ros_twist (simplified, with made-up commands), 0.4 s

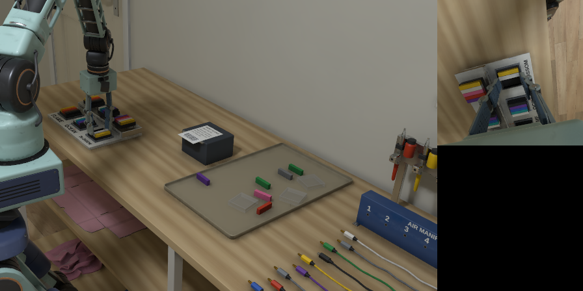R 395 390 811, 0 5 -100, -100 -7 0, 49. Base. Camera -224 -1047 1533, 54 71 -45, 81 -58 6

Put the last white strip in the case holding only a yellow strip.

twist: {linear: {x: 0.000, y: 0.000, z: -0.005}, angular: {x: 0.00, y: 0.00, z: 0.00}}
gripper: {position: 0.044}
cmd_vel: {linear: {x: 0.000, y: 0.000}, angular: {z: 0.000}}
